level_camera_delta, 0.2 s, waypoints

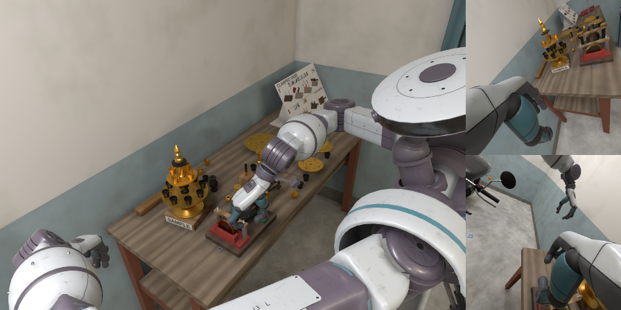R -2 777 758, -1 100 0, -93 -1 -36, 19, tips 24 31 133, 26 86 135, 9 54 93. L -442 780 603, 0 100 0, 1 0 -100, 43, tips 21 -26 153, 30 -89 155, 5 -90 155. Base. Camera 983, -4 56 83, 100 7 0

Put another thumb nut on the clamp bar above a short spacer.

R505500520501507500504t500497500i499503500m500500500 L500500500500500500501t500500500i500500500m500500500 B500500500
